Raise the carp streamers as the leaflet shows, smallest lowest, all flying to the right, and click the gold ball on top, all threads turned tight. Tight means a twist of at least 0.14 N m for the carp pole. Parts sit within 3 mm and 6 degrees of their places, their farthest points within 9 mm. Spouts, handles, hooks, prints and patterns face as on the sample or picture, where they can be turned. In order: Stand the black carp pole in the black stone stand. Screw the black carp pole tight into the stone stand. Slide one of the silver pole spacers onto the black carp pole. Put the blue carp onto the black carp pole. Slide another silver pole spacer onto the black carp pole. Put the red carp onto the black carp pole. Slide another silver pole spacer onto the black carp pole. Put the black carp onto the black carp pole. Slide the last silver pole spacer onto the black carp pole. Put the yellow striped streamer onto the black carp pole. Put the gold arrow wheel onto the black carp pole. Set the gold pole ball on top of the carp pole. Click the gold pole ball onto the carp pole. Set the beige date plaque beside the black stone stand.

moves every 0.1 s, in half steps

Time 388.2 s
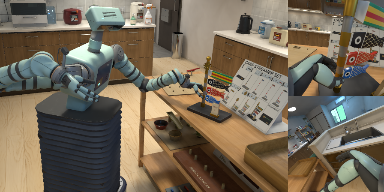C522 R462590494585540535529521407081t513490603i518589604m503590605e356599530 L593654642554564445428500430015t513475604i520448605m505447605e508662699

Li500499500m500499500
Lt500502500i500498500m500498500
Lt501502500i500497500m500498500
Lt501503500i500497500m500497500
Lt500502500i500497500m500496500
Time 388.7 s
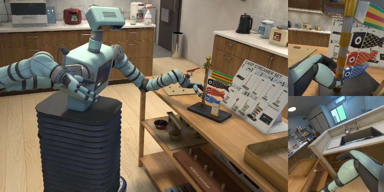C522 R461590494585540535529521407081t513490603i518589604m503590605e356599530 L593654642554564445428500430022t513478604i520444605m505444605e508662699

Lm500497500
Li500498500
Lt500502500i500497500m500498500
L492492507t500504500i500496500m500497500
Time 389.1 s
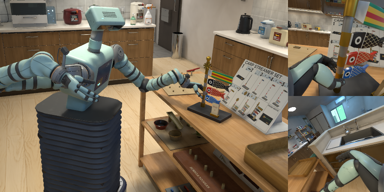C522 R462590494585540535529521407081t513490603i518589604m503590605e356599530 L592654642554564445428500430027t513480604i520441605m505441605e508662699

L484486516
L474476527
L468470533e489500524
L472474530
